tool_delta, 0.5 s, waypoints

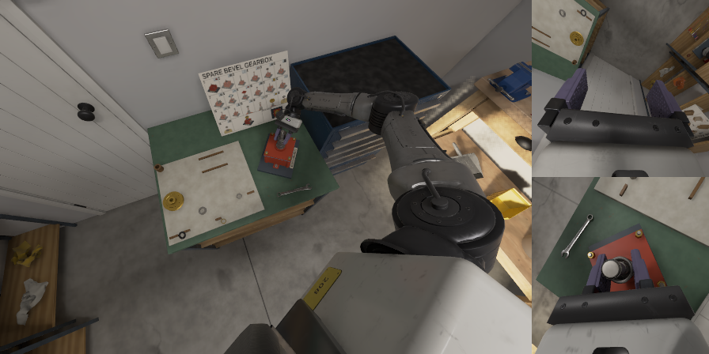R 67 653 440, -37 68 -64, -87 0 50, 34. L -510 194 -105, 0 100 0, -71 0 -71, 94. Base. Head -45 68. Camera 1626, 0 93 37, 100 0 0

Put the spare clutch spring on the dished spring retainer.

R500500500500500500515 L500500500 B500500500
